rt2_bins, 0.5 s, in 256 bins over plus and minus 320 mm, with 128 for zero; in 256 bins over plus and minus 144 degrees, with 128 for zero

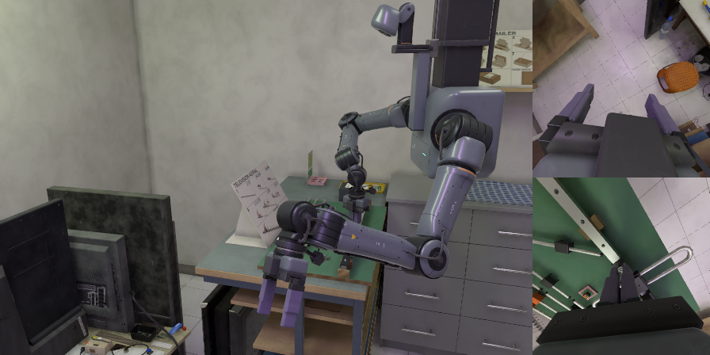R 256 -222 91, 0 0 -100, -75 66 0, 8. L 525 622 243, 21 42 -88, 53 -81 -27, 94. Base. Camera 473 1400 769, 8 -96 -28, -100 -8 -2

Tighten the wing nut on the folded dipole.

0 128 128 128 128 128 185 230 128 128 128 128 128 128 0 128 128 128
